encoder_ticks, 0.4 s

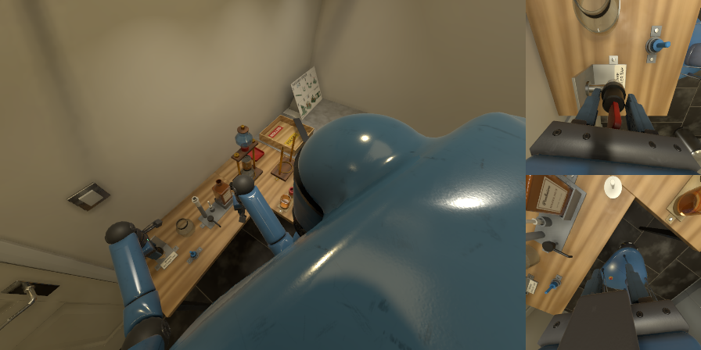R joints 11 -9 126 0 -114 29, 367 -273 184, 5 -1 -100, -64 -77 -2, 44. L joints -14 22 76 0 -98 99, 556 100 124, 0 0 -100, -100 9 0, 46. Torso joints 816. Base. Camera 79 -56 914, 40 -46 -79, -75 -66 0
2177,1950,3477,2048,748,2375,44,1892,2299,2916,2047,930,3172,46,816,0,0,2048

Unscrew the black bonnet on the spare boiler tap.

2177,1950,3477,2048,748,2375,44,1891,2298,2918,2048,929,2591,46,816,0,0,2048
